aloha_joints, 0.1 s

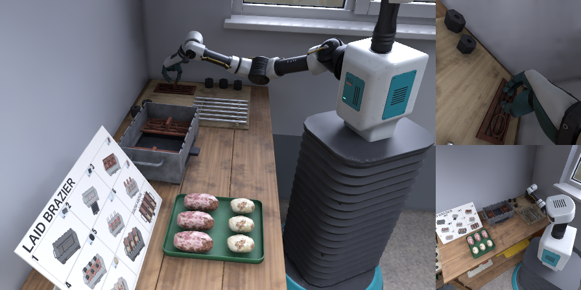R joints 43 53 63 28 -72 1, 501 -708 894, -11 -20 -98, 88 -47 0, 21, tips 15 29 124, 24 65 125, 7 65 125, -10 40 66, -21 39 60. Torso joints 256. Base. Camera 891 762 1561, -33 -76 -57, -93 37 3
[0.756, 0.924, 1.106, 0.483, -1.263, 0.025, 0.22, 0.015, 0.029, 0.124, 0.024, 0.065, 0.125, 0.007, 0.065, 0.125, -0.010, 0.040, 0.066, -0.021, 0.039, 0.060, 0.256, 0.000, 0.000, 0.000]

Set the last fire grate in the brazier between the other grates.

[0.838, 0.934, 0.889, 0.493, -1.144, -0.120, 0.22, 0.015, 0.029, 0.124, 0.024, 0.065, 0.125, 0.007, 0.066, 0.125, -0.010, 0.040, 0.066, -0.022, 0.039, 0.060, 0.256, 0.000, 0.000, 0.000]
